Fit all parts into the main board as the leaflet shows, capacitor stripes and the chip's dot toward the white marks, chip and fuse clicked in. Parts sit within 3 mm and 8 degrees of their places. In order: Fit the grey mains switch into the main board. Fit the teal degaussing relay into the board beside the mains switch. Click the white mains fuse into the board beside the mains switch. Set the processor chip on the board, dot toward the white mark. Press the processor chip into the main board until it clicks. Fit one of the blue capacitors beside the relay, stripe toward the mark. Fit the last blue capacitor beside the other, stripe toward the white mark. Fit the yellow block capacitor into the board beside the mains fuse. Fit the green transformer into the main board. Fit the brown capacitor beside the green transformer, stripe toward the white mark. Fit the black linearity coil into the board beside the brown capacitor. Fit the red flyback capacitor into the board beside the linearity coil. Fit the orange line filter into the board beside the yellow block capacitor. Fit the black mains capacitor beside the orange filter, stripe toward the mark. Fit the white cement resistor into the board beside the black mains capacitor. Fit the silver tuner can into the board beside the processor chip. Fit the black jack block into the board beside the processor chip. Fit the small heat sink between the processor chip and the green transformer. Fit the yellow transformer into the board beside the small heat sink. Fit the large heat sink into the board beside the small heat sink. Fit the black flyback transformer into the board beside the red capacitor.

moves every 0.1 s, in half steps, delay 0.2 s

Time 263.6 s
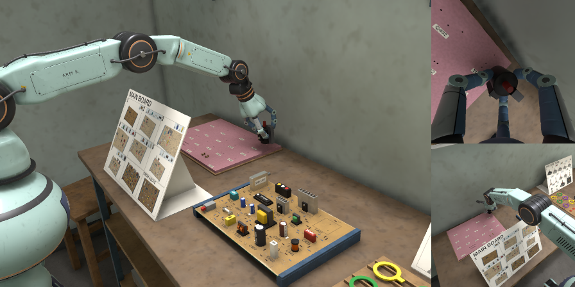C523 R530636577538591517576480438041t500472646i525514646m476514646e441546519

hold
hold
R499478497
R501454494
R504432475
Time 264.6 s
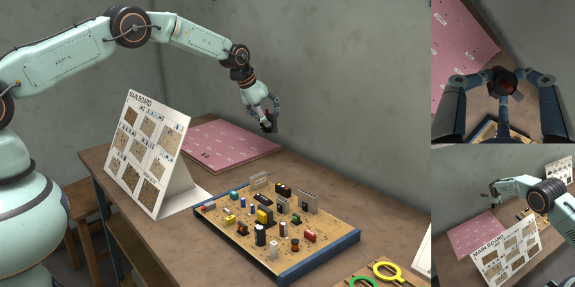C523 R532621565538591517576480438041t500472646i526514647m476514646e441529513

R519498391
R519500391498498499500
R518500393
R518498393
R518498393
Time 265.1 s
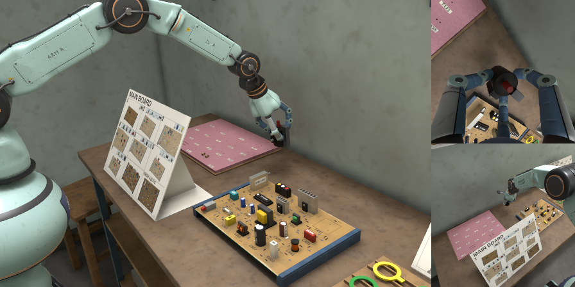C523 R537621535538591517576479439041t500472646i526514647m476514646e444518498

R518498393
R517498390
R518498393
R518498393
R517500395
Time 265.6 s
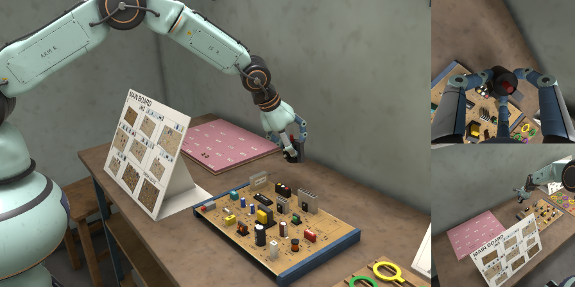C523 R542621506538591517576479439041t500472646i526514647m476514646e447514483

R517500395
R519498391
R518496393t500511496i485491494m513495496
R518500393
R517512396
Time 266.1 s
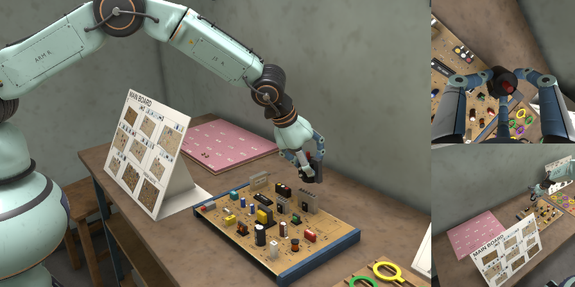C523 R548621477538591517576480439041t500472646i526514647m476515646e450516468

R515524409498498499500
R512546437
R505562467
R502556487
R500538496
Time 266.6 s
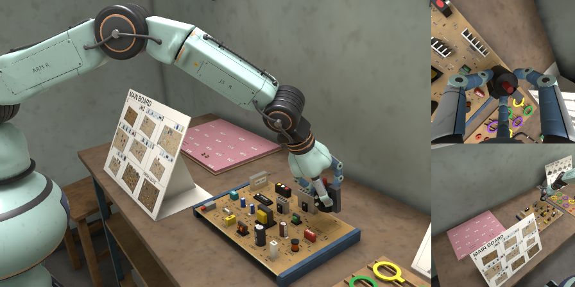C523 R551629454538591517577480440041t500472646i525514646m476515647e454525455

R500516500
hold
hold
R500498500
hold
hold
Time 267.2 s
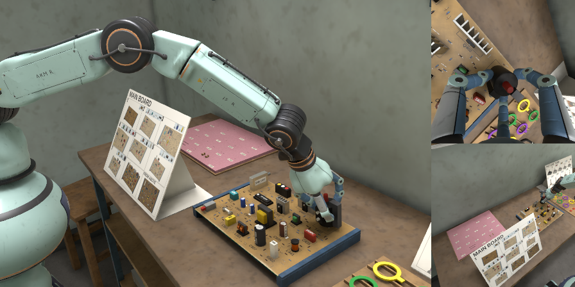C523 R552636453538591517577479440041t500472646i525514646m476515647e455531454

hold
R499504502498500504500
R500508504494502508500
R501508503
R499506502
R498506499
R500506500
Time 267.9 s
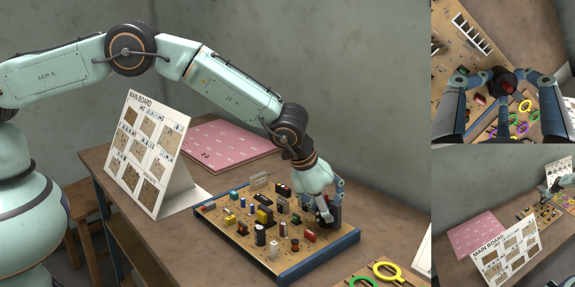C523 R552637453535593514577480440041t500472646i525514646m476515647e456533455

R500504500
R500504500
hold
hold
R500504500t500508497i488493496m511496496
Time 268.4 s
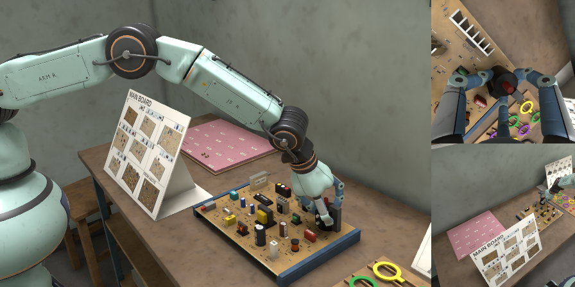C523 R552639453535593514577480440041t500472646i525515646m476515647e456534455

Rt500503499i495497499m504498499
Rt500499500i501500500m499500500
Rt500497500i502501500m497501500
R500502500t500495500i504502500m496502500
Rt500484500i513508499m485508499
Rt500474500i523513499m477513499
Rt500471500i524514499m474514499
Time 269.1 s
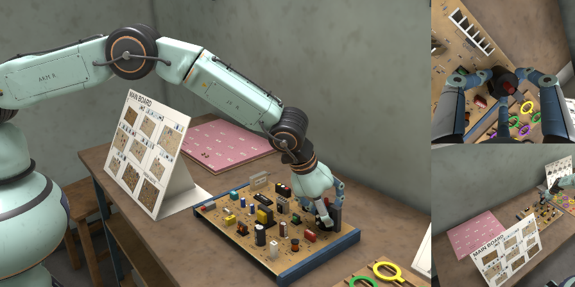C523 R552640453535593514577480440047t500469646i528516647m474516647e456535455

Ri517510500m482510500
Rt500491500
hold
hold
hold
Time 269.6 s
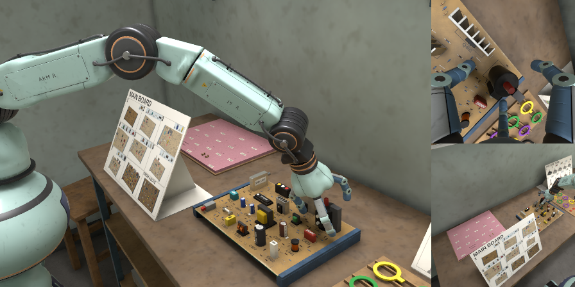C523 R552640453535593514577480440110t500437647i554531647m446531647e457535455

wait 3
R500498500
R500478500
R500452500
R499422502498500504500
R496402504498500508500
R489394512495500513500
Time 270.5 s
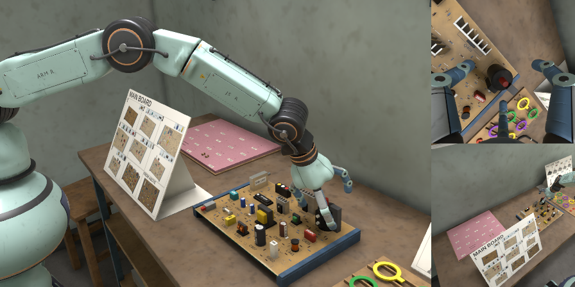C523 R552632453535593514577480440110t500437647i555532647m446532647e456531455

R482396522494500517500
R472404537493500519500
R460416549493500519500
R447430565493500519500
R440448575493500519500
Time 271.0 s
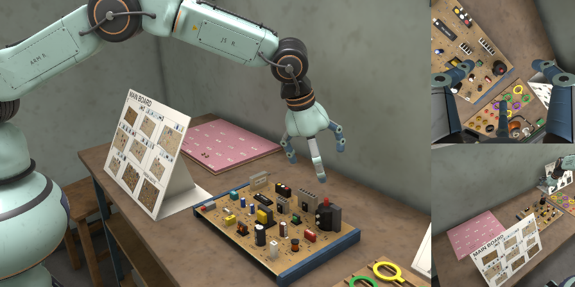C523 R546605459523597509579487440110t500437647i555532647m446532647e451517459

R434464581493500519500
R432476582493500519500
R437490576494500517500
R447500565496500516500
R464510545498500513500
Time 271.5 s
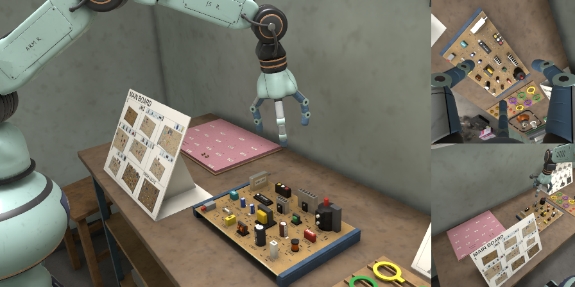C523 R529594479508600502580495441110t500437647i555532647m446532647e443503471

R480520526498500508500
R493516510
R496506503
hold
hold
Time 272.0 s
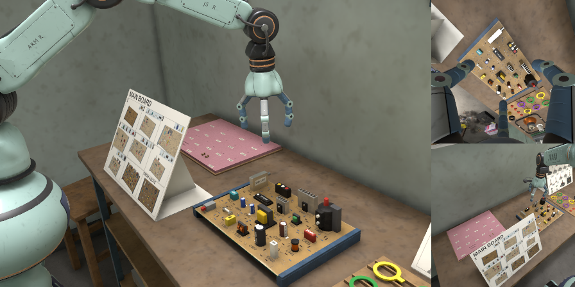C523 R522597488500600500581500441110t500437647i555532647m446532647e441502477

hold
hold
hold
hold
hold
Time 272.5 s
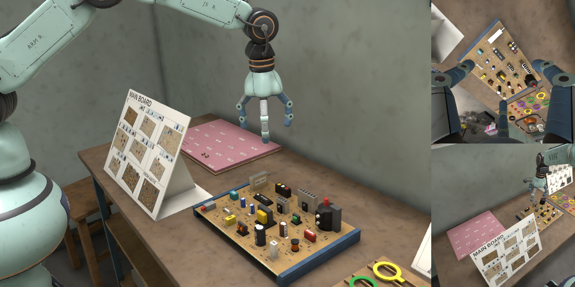C523 R522597488500600500581500441110t500437647i555532647m446532647e441502477

hold
hold
hold
hold
hold
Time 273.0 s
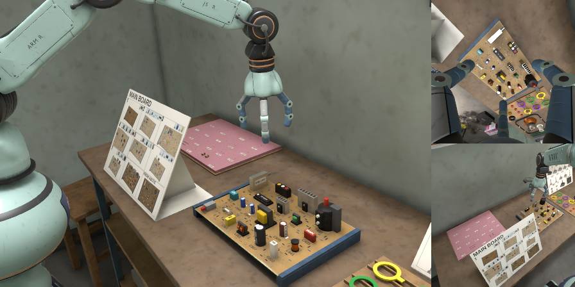C523 R522597488500600500581500441110t500437647i555532647m446532647e441502477

done
